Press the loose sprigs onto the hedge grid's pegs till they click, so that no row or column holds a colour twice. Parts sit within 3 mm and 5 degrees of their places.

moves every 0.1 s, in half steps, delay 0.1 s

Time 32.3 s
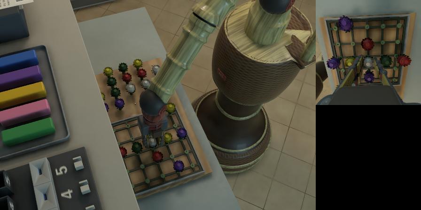C559 R501796386500600500406500466033e558658443

hold
R501508502
R501518504
R501518502
R501512502
R501500502
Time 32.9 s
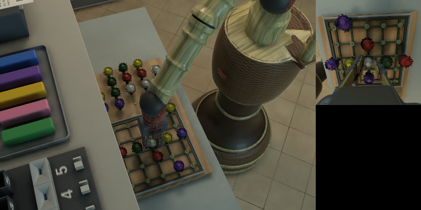C559 R501798386500600500406500466033e557659442

R501490502
R501488502
hold
hold
hold
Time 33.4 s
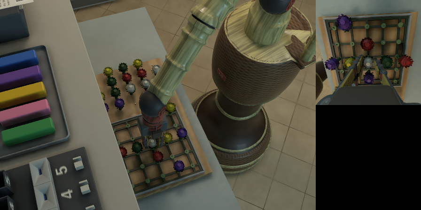C559 R501797386501600500406501466033e557659442

R501492502
hold
hold
R501494502500500500510
R501496502500500500509
hold
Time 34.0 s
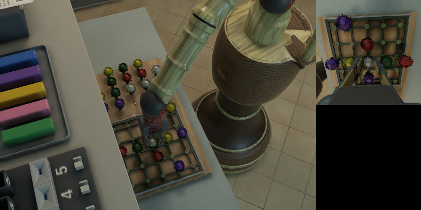C559 R501797386500600500406500466033e558658443

hold
hold
hold
R499490504
R499476504
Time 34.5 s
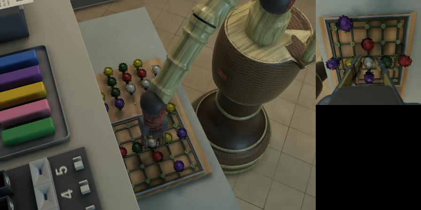C559 R501797386500600500406500466042e558658442

R500456508
R501436515
R495436538
R490456569
R484480593500500498500
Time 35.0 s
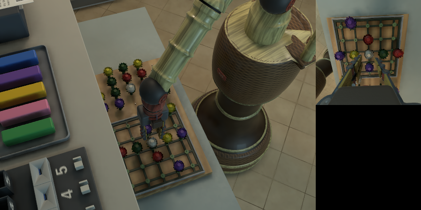C559 R500784391500600500406500466042e561651448

R482492601
R484496601
R486498602
R486496602
R486496603
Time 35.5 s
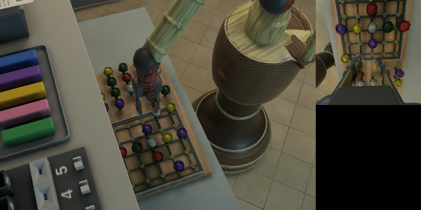C559 R496783417500600499406500466042e560645461

R484496603
R482496603
R484496601
R484498601
R484498601
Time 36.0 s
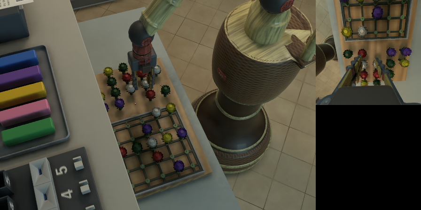C559 R492783443501600499406500466042e560641474

R484498603
R484500603
R484504601
R486512591
R488524575
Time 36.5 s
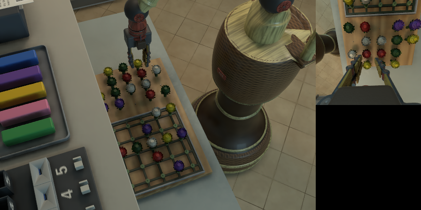C559 R487784470501600499406500466042e558640486

R492528552
R499524522
R501514504
hold
R502498499
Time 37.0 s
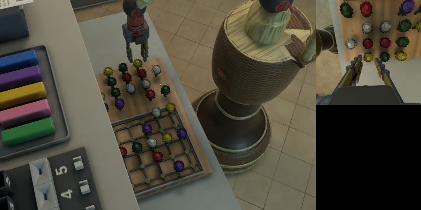C559 R486790479501600500406501466042e554642490

Re491496496
hold
hold
hold
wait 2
R505496497
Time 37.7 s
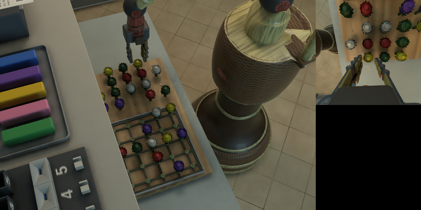C559 R486791479500600500406500466042e553642490

hold
hold
hold
R502508500500500500504
R502520500
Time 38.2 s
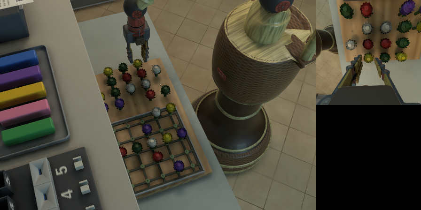C559 R486790478500600500406500466042e554642490

R502532500
R502536500
R504532501
R502522500
R502510500
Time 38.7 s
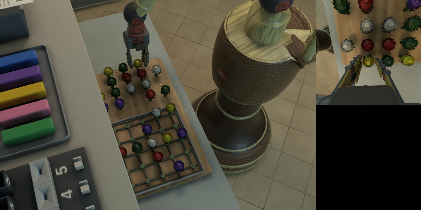C559 R486799478501600500406501466046e549647489

hold
R502496499500500502500
hold
hold
R502496500500500500479
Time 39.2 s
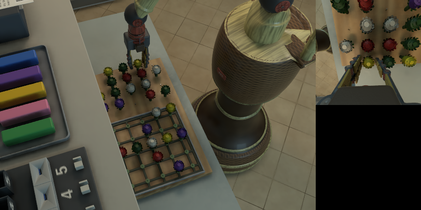C559 R486800478500600500406500466046e548647489

hold
hold
R502498500
hold
hold
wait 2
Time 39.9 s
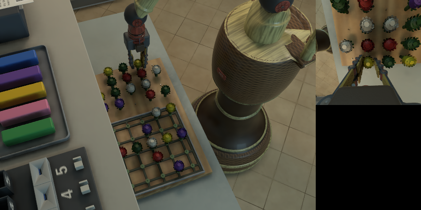C559 R486800478500600500406500466034e548647489

hold
hold
R502494500
R502482500
R502468499
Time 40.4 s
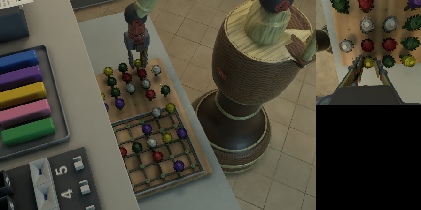C559 R486800478500600500406500466033e548647489

R503446495
R506428485
R508414465
R515416444
R519430422
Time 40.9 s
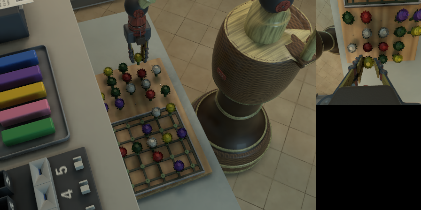C559 R487784473500600500406500466033e557640489

R522448409
R522470398
R523486394
R524498393
R523498394
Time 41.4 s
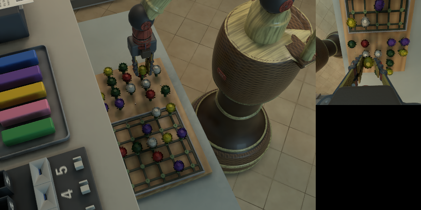C559 R492775451500600501406500466033e564636480

R525498395
R525498395
R523498394
R523498394
R523498394
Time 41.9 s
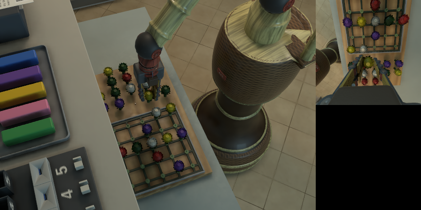C559 R498774420500600501406500466033e565639467

R523500394
R523498394
R523498396
R525498397
R525500397
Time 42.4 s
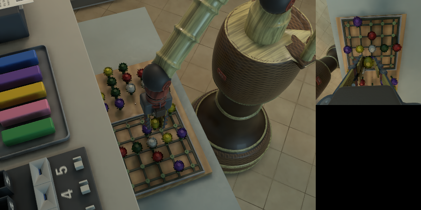C559 R504775391500600501406501466033e565644453

R523504396
R522516400
R520536408
R519552420
R513564446
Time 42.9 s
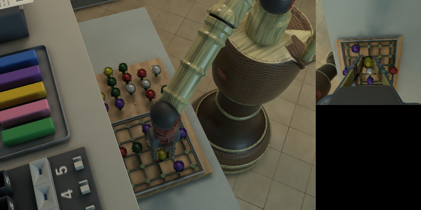C559 R509780365500600501406501466033e565655437

R507562469
R504546491
R501526502
R501508506
R501502504500500500490
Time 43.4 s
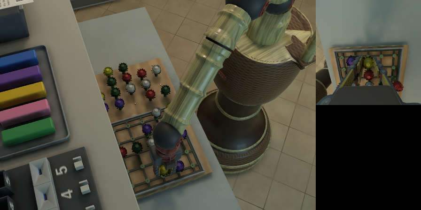C559 R511792358500600500406500466033e563665429

hold
hold
hold
hold
hold
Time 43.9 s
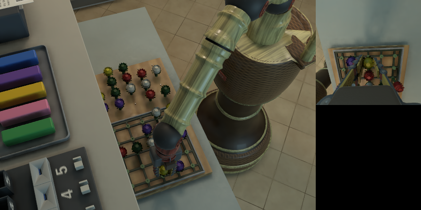C559 R511793358500600500406500466033e563665429

hold
hold
hold
R499496506
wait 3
R501500504
R501504506
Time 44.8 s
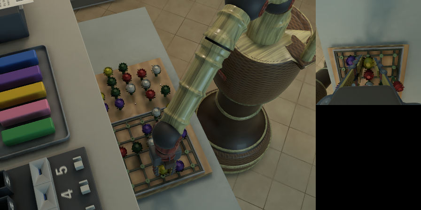C559 R510793358500600500406500466033e563665429

R501508506
R499510504
hold
hold
R501498502
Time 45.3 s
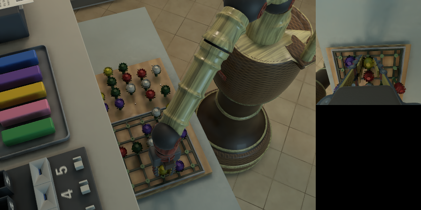C559 R510796359501600500406501466033e562666429

hold
R501500502
R501510502
R501520504
R501526504
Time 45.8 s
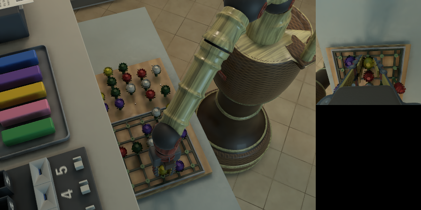C559 R510796359500600500406500466033e562667428

R501528502
R501518502
R501508502
R501506504
hold
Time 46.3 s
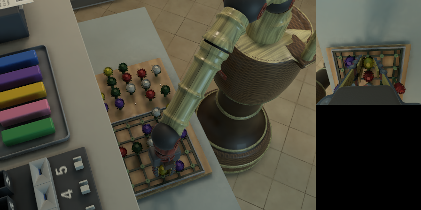C559 R510796359501600501406501466033e562668428

R503504505
hold
hold
hold
hold
R503498505
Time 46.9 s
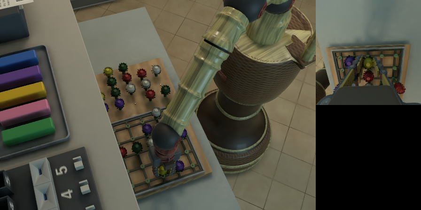C559 R510796359500600500406500466033e562667428

R503492505
R503490505
hold
hold
hold
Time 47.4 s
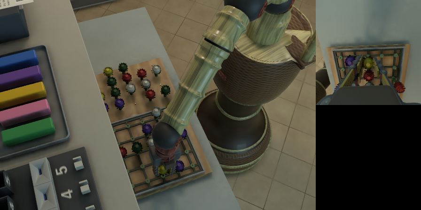C559 R510795359500600500406500466033e562666429

hold
R500498502
hold
R501498502
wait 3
R499498504500500500510
R499498504500500500509
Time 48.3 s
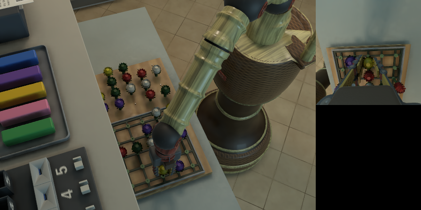C559 R510795359500600500406500466033e562666429

hold
R501496502
hold
hold
R501490502
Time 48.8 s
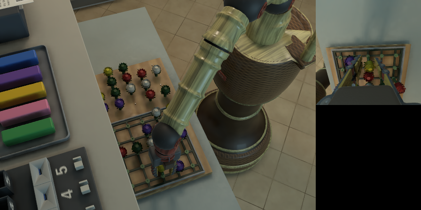C559 R510795359500600500406500466042e562666429

R501476502
R500456508
R500438518
R495440540
R492462570
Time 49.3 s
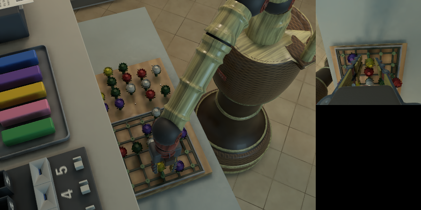C559 R510788360500600500406500466042e564661432

R488488594
R486496602
R487496600
R488496600
R488496600
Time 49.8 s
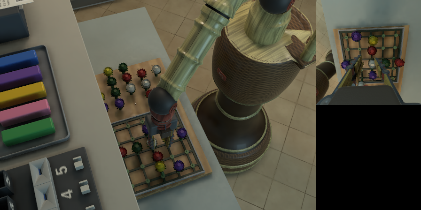C559 R507784382500600500406500466042e564651445

R487496600
R486496600
R486496600
R488496600
R488498600500500500500
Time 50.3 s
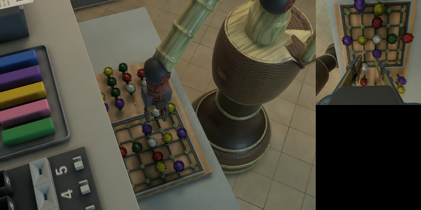C559 R504784408500600500406500466042e564644458

R487500600
R487504600
R488514592
R490522576
R494526552
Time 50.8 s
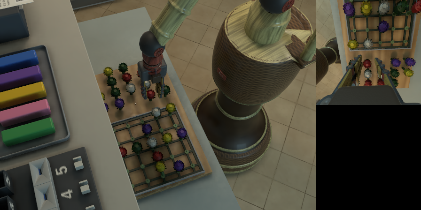C559 R500785434500600499406500466042e563641471

R498524524
R502516507
R502504500
hold
hold
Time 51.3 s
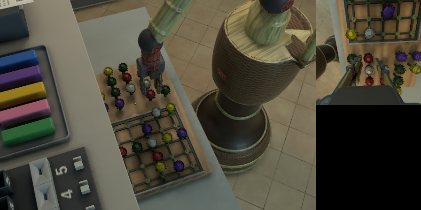C559 R499791440501600500406500466042e560642472

hold
R500508502500500500505
R500520502
R501532502
R501534502
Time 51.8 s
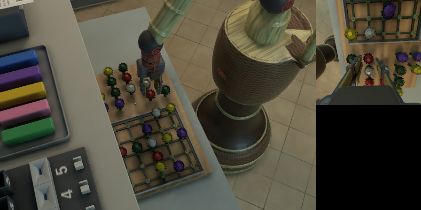C559 R499792440500600500406500466042e559644471

R501532502
R501522502
R501510502
hold
hold
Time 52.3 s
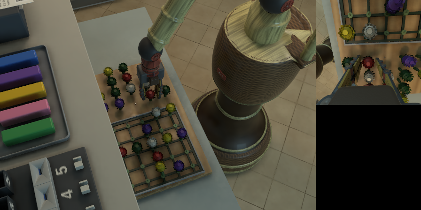C559 R499800440501600500406501466047e555648469

hold
R502496500500500500478
hold
hold
R500498502
Re489498493
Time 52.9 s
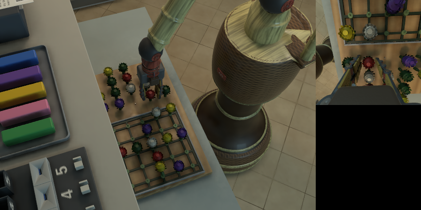C559 R499800440500600500406500466047e556648469

hold
hold
hold
hold
hold
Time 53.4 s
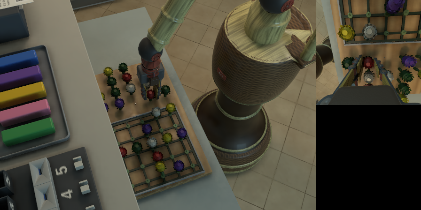C559 R499800440500600500406500466033e555647469

R501490502
R501476502
R502456499
R508436494
R516424475
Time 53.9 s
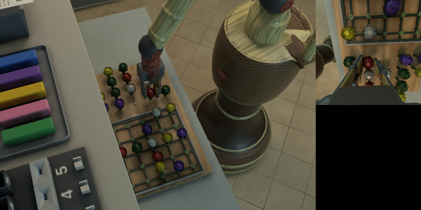C559 R499796440500600500406500466033e557645470

R528420453
R537430433
R546450419
R550472409
R553488406
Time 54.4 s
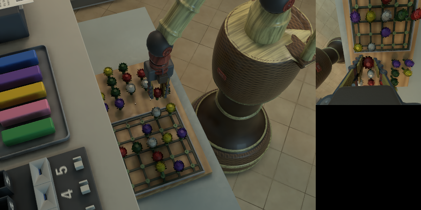C559 R507779426500600500406500466033e569637469

R554496404
R555498406
R553498406
R554498404
R554502404
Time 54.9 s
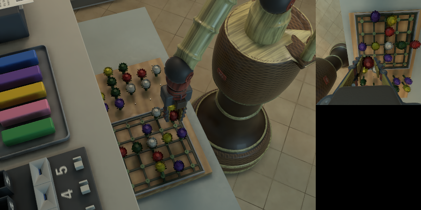C559 R521777400500600501406500466033e575639458

R553506406
R552518410
R550534413
R541550430
R528560453
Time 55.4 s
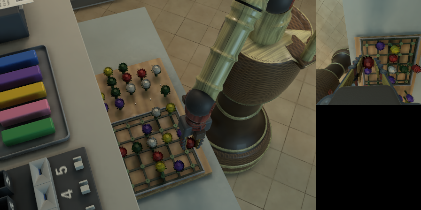C559 R533780378500600501406500466033e578645443

R516554477
R505536495
R501518504
hold
R501500502
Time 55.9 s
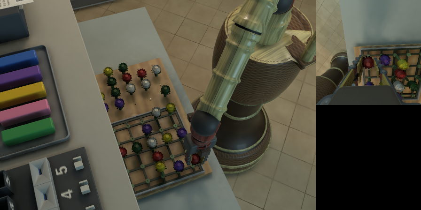C559 R538793368501600500406501466033e577652435

hold
hold
hold
R500498502
R500502502
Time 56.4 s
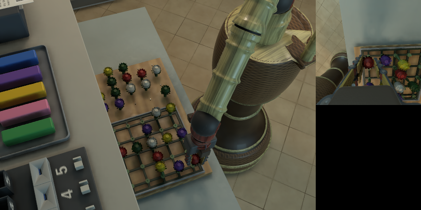C559 R538794368501600500406501466033e577653435

R500508502
R501510502
R501506502
hold
hold
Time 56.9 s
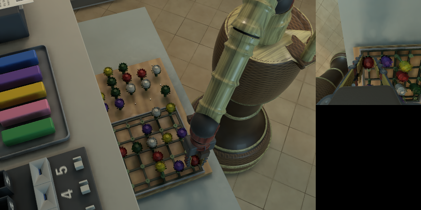C559 R538796368501600500406501466033e576654434

hold
R500506502
R500518502
R501518504
R501514502
R501504502
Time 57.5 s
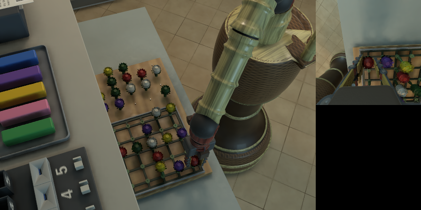C559 R538797368501600500406501466033e576655433

R501494502
R501492502
hold
hold
hold
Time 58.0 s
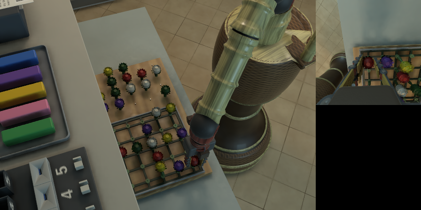C559 R538797368501600500406501466033e576655434

hold
R501492502
hold
hold
R501494502500500500510
R501494502500500500509
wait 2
R501496502
hold
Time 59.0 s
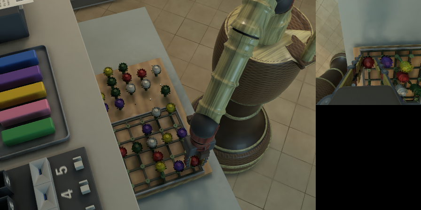C559 R538797368501600500406501466041e576654434

R499496504
R499484504
R499468504
R497448512
R490440524
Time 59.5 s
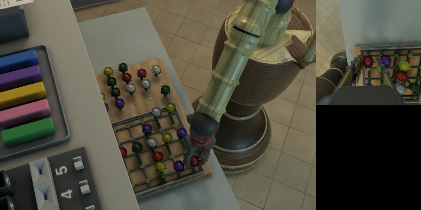C559 R538794368501600500406501466042e577653435

R475454552
R461478577500500500500
R455494592
R453494592
R455496592
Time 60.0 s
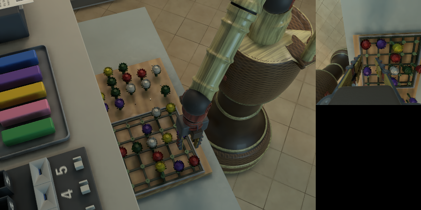C559 R530786383501600499406500466042e576645446

R455496592
R455496592
R455496592
R455498592
R455498592
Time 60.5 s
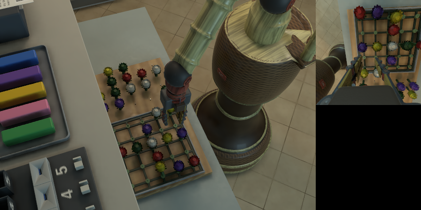C559 R518785406501600499406500466042e571641458

R453496592
R453496592
R453496592
R455498592
R455500592
